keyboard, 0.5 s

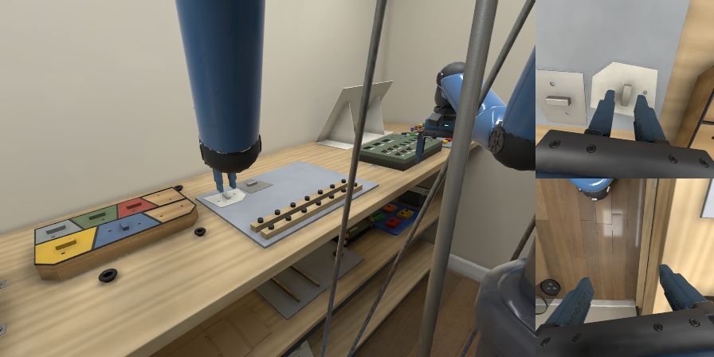R 471 276 731, 0 100 0, -78 0 62, 94. L -144 314 736, 0 100 0, -84 0 -55, 30. Base. Camera 364, -2 38 93, 100 6 0

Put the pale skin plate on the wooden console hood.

L> a2 f8
